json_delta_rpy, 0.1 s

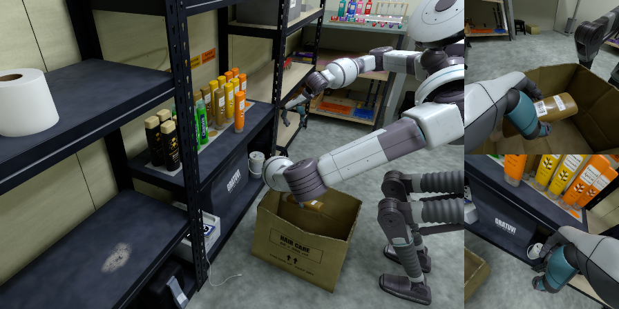R 716 -224 578, -15 1 -99, 99 -1 -15, 51, tips 21 23 153, 29 94 154, 6 94 154. L 538 67 323, -52 25 -82, 26 96 13, 56, tips 21 -21 153, 30 -97 155, 6 -97 155. Base. Camera 350 1212 1339, 38 -74 -55, -89 -46 0

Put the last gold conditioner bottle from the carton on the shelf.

{"left": {"position": {"x": 13.1, "y": 3.2, "z": 23.1}, "rotation": {"roll": -1.1, "pitch": 1.8, "yaw": 3.3}, "grip": 0.35}}
